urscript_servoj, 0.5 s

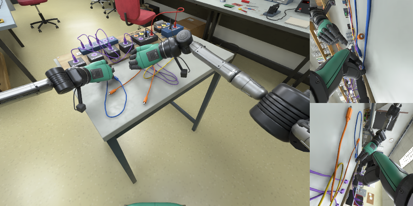R joints 76 15 -62 56 115 -56 -132, 659 80 56, 61 56 -56, -65 76 5, 13, tips 15 28 124, 15 68 126, 7 44 74, -10 40 66, -21 39 60. L joints 74 61 -82 100 34 -16 -22, 653 213 11, 82 19 -55, -25 97 -4, 1, tips 14 -35 125, 15 -59 127, 7 -43 74, -10 -40 66, -22 -39 60. Torso joints 199. Base. Head 0 40. Camera 161 0 401, 64 0 -77, 0 -100 0
servoj([1.3288, 0.2556, -1.0749, 0.9851, 2.0100, -0.9712, -2.3040]) # right
rq_move(220) # right
set_thumb([0.015, 0.028, 0.124]) # right
set_index([0.015, 0.068, 0.126]) # right
set_middle([0.007, 0.044, 0.074]) # right
set_ring([-0.010, 0.040, 0.066]) # right
set_little([-0.021, 0.039, 0.060]) # right
servoj([1.2925, 1.0680, -1.4251, 1.7506, 0.5987, -0.2831, -0.3905]) # left
rq_move(254) # left
set_thumb([0.014, -0.035, 0.125]) # left
set_index([0.015, -0.059, 0.127]) # left
set_middle([0.007, -0.043, 0.074]) # left
set_ring([-0.010, -0.040, 0.066]) # left
set_little([-0.022, -0.039, 0.060]) # left
set_torso([0.199])
set_base([0.000, 0.000, 0.0000])
set_head([0.0005, 0.6967])

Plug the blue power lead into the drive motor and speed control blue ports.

servoj([1.3280, 0.2546, -1.0771, 0.9926, 2.0061, -0.9651, -2.2970]) # right
set_middle([0.006, 0.044, 0.074]) # right
set_ring([-0.010, 0.040, 0.065]) # right
servoj([1.3564, 1.1010, -1.4600, 1.7847, 0.6765, -0.3022, -0.4298]) # left
rq_move(255) # left
set_thumb([0.017, -0.053, 0.118]) # left
set_index([0.020, -0.036, 0.118]) # left
set_middle([0.007, -0.043, 0.068]) # left
set_ring([-0.010, -0.040, 0.060]) # left
set_little([-0.021, -0.040, 0.056]) # left
set_base([0.000, 0.000, 0.0001])
set_head([0.0031, 0.6955])
